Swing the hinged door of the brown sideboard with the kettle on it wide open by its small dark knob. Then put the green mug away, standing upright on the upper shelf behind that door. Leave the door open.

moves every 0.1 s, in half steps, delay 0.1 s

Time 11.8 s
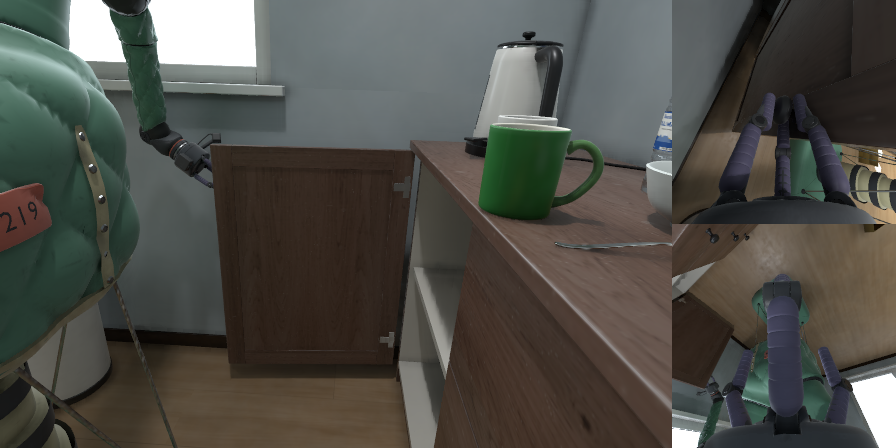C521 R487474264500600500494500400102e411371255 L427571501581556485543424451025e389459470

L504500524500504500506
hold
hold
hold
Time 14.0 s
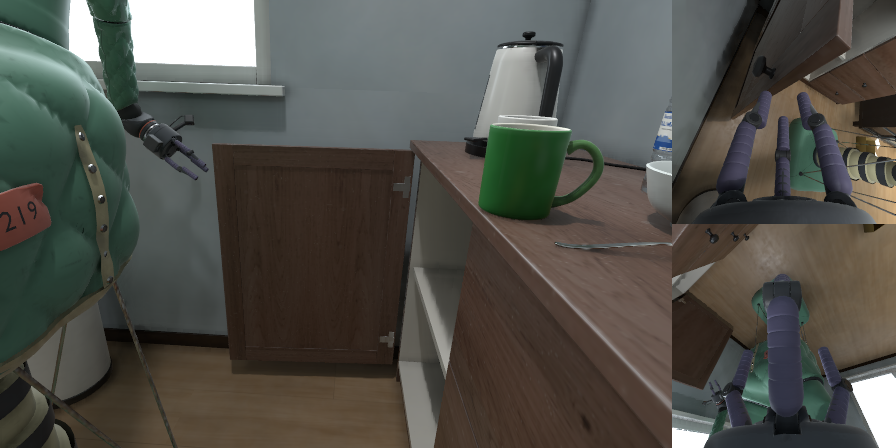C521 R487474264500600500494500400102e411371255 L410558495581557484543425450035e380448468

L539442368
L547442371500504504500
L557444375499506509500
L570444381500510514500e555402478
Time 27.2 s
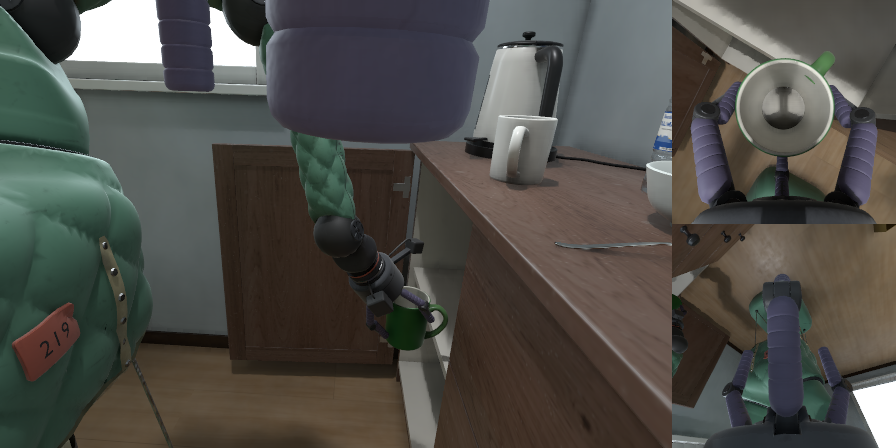C521 R487503264500600500494500400102e410401255 L539605398556579526572469437092e470477401

L618506502500506500500
L619504500500508500500
L617504499
L615504498499506497500
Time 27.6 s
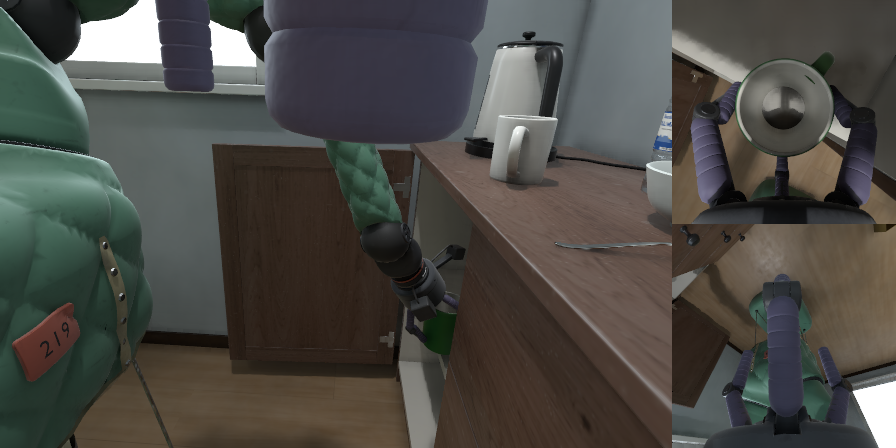C521 R487503264500600500494500400102e410401255 L558607399556579524570470435092e478484399

L608508498499506497500
L595514500499506497500
L568520498
L540522500
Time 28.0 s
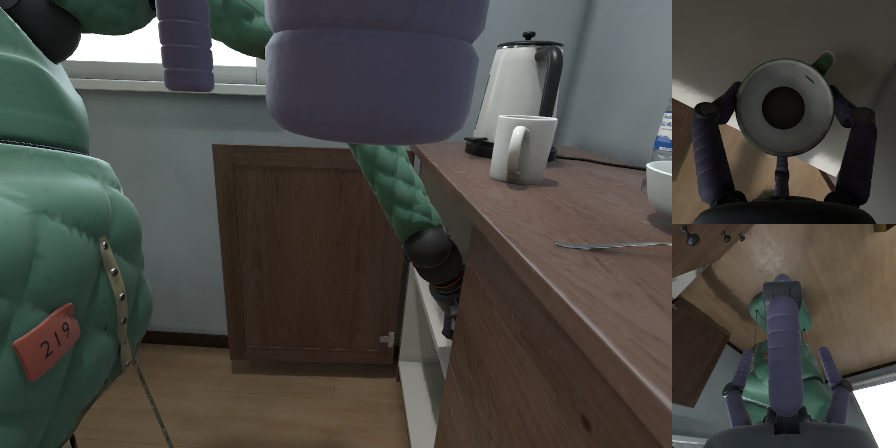C521 R487503264500600500494500400102e410401255 L575610399557579522568470433092e486492396

L517516499
hold
hold
hold
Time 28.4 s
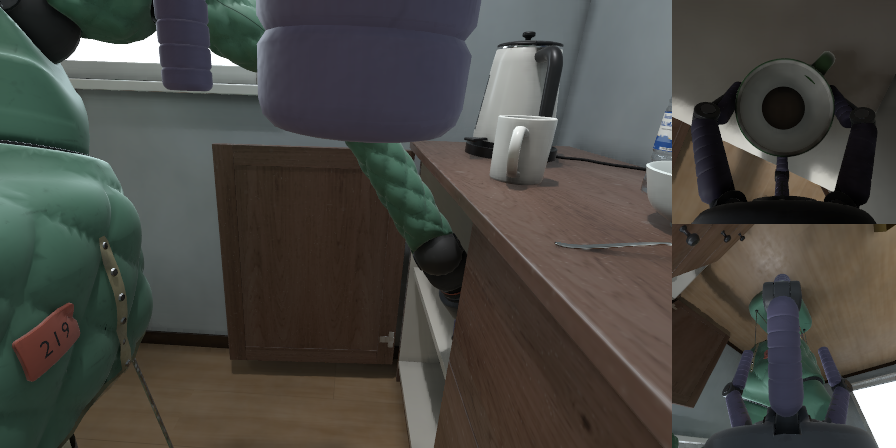C521 R487503264500600500494500400102e410400255 L578613399558579522567469433092e488498395

L500500500500500500510
hold
hold
hold
hold
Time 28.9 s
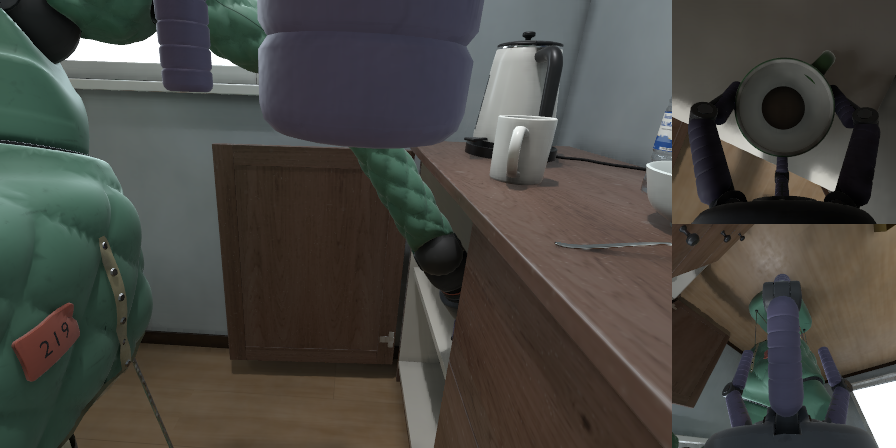C521 R487504264500600500494500400102e410401255 L578614399557579522567470433100e488498395

hold
L496492500
L486476496
L475456491
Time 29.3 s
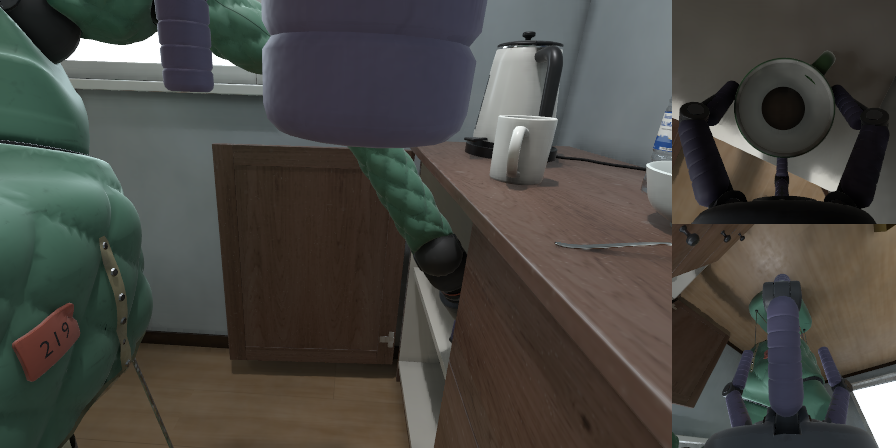C521 R487504264500600500494500400102e410401255 L578613399557579522567470433102e488498395

L463438488
L450432485
L428438482500498500500
L408448481
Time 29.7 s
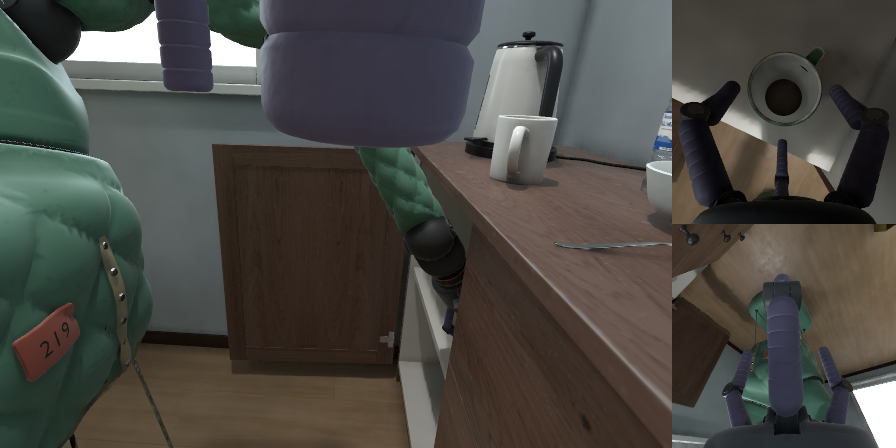C521 R487503264500600500494500400102e410401255 L573604397558579522567469433102e485489396

L390458479500496500500
L381466478500494500500
L378470479
L384474480500494500500
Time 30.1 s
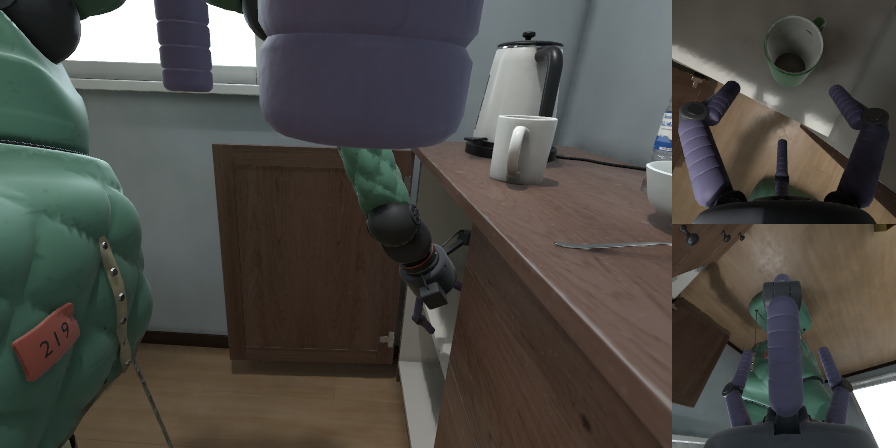C521 R487503264500600500494500400102e410401255 L555597393558578523569469434102e478477397

L404478483
L425482487
L455488492
L476494497501498503500
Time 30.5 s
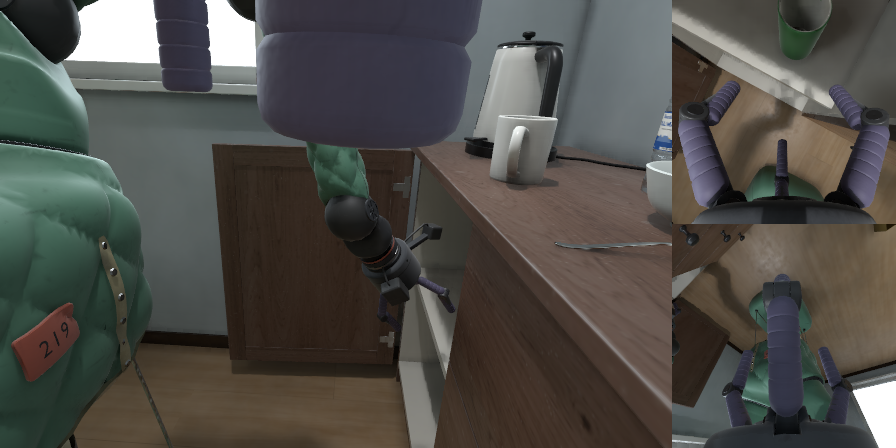C521 R487504264500600500494500400102e410401255 L540594391557578524570469436102e471469397

hold
hold
hold
hold
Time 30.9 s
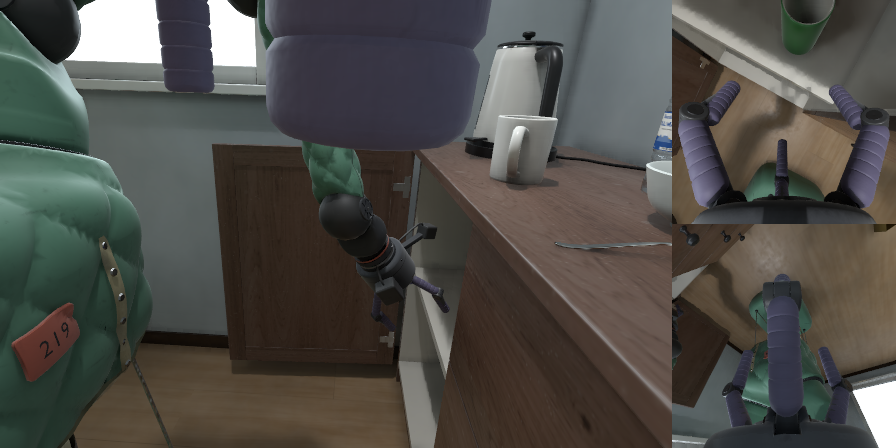C521 R487504264500600500494500400102e410401255 L539594390556579525571470436102e470468397

hold
hold
hold
hold
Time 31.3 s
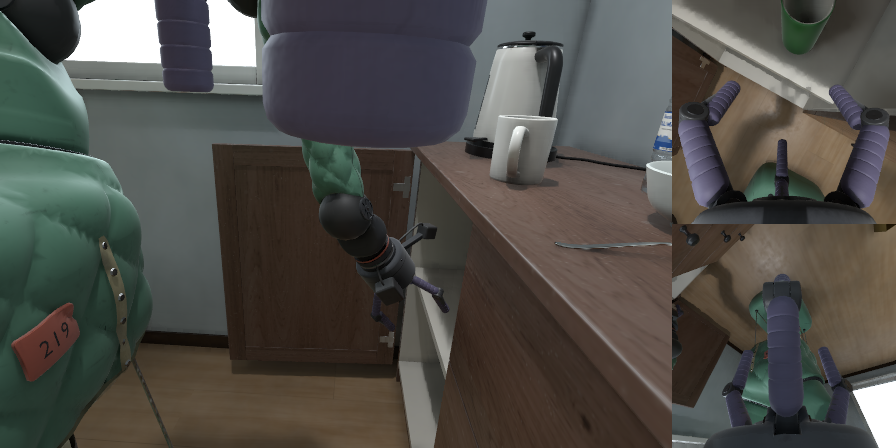C521 R487504264500600500494500400102e410401255 L539594390556579525571470436102e470468397

hold
hold
hold
hold
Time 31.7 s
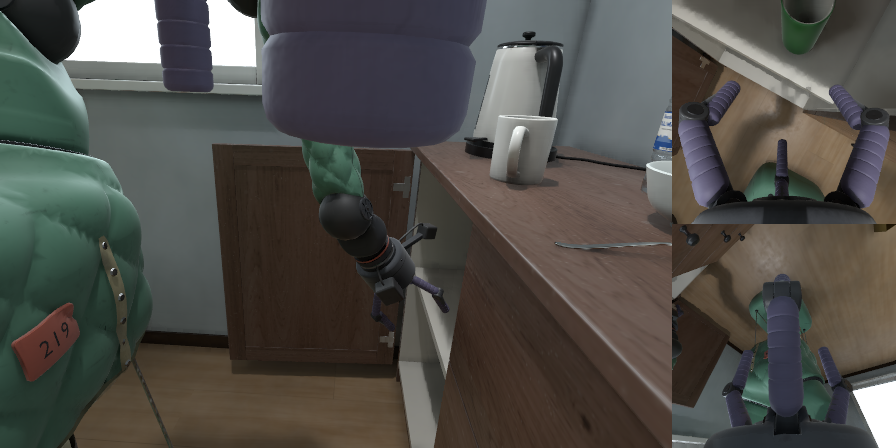C521 R487504264500600500494500400102e410401255 L539594390556579525571470436102e470468397

done
